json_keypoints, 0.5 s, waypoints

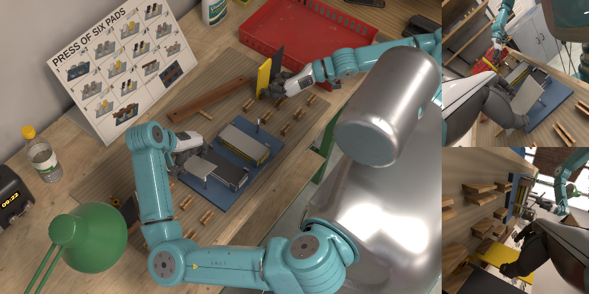R 476 -258 990, 88 0 -47, 0 100 0, 38, tips 16 10 124, 15 83 125, 6 43 74. L 470 108 1010, -9 0 -100, 10 99 0, 33, tips 15 -13 124, 15 -79 126, 7 -44 67. Base. Camera -11 597 2107, 35 -43 -83, -79 -62 0
{"right": {"points": [370.0, -258.3, 1046.6, 475.7, -287.7, 990.0, 475.8, -229.2, 989.9], "thumb": [15.7, 9.8, 124.1], "index": [15.1, 83.2, 125.1], "middle": [6.2, 43.4, 73.8]}, "left": {"points": [480.3, 107.9, 1129.9, 472.3, 134.9, 1010.3, 466.8, 81.9, 1010.5], "thumb": [14.7, -13.3, 124.1], "index": [15.1, -79.4, 125.6], "middle": [6.7, -43.8, 67.1]}, "base": [0.0, 0.0, 0.000]}

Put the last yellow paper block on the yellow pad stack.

{"right": {"points": [370.0, -258.1, 1046.7, 475.7, -287.7, 990.1, 475.8, -229.3, 989.9], "thumb": [15.7, 9.3, 124.1], "index": [15.1, 82.5, 125.1], "middle": [6.2, 43.4, 73.9]}, "left": {"points": [415.8, 74.3, 1135.6, 438.9, 91.9, 1017.5, 437.6, 52.9, 1017.9], "thumb": [14.8, -18.4, 123.6], "index": [15.5, -74.1, 125.3], "middle": [6.7, -43.8, 67.0]}, "base": [0.2, 0.0, 0.000]}
